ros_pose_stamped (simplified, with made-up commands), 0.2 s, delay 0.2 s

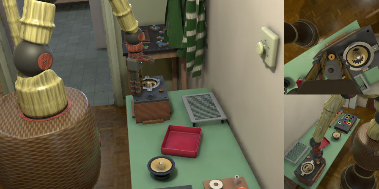R 430 337 145, 0 0 -100, 60 80 0, 37. Base. Camera 187 -1089 956, 15 85 -50, 97 -22 -7
pose: {position: {x: 0.4298, y: 0.3371, z: 0.1452}, orientation: {x: 0.318, y: 0.948, z: 0.001, w: 0.000}}
gripper: {position: 0.0366}
base: {forward: 0.0000, left: 0.0000, turn_left: 0.000}

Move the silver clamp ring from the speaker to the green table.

pose: {position: {x: 0.4313, y: 0.3391, z: 0.1637}, orientation: {x: 0.414, y: 0.910, z: 0.000, w: 0.000}}
gripper: {position: 0.0766}
base: {forward: 0.0001, left: 0.0001, turn_left: 0.000}
